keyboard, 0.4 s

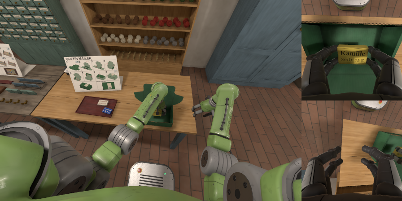R 317 646 342, -13 99 10, -99 -13 -7, 50, tips 18 -33 146, 18 33 147, -18 33 147, -18 -33 147. L 44 721 392, -1 100 0, -99 -1 11, 70, tips 18 46 147, 18 -41 146, -18 -41 146, -18 45 147. Base. Camera 805, 0 82 57, 100 0 0

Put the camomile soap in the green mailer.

R> x1 L> d4 f50 s1 x15 thumb 0 1 0 index 0 -2 0 middle 0 -2 0 ring 0 2 0
